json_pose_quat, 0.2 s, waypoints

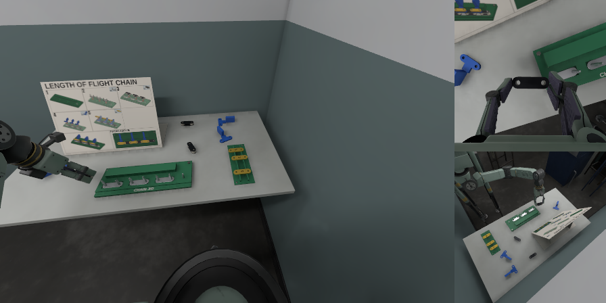R 620 467 84, 34 -3 -94, -31 -95 -9, 67. Base. Camera 237 -7 530, 70 -6 -71, -8 -100 0
{"arm": {"position": [0.620, 0.467, 0.084], "rotation": [0.016, -0.971, 0.161, -0.175], "gripper": 0.067}, "base": [0.000, 0.000, 0.000]}

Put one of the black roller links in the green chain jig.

{"arm": {"position": [0.615, 0.416, 0.095], "rotation": [0.026, -0.980, 0.088, -0.178], "gripper": 0.058}}
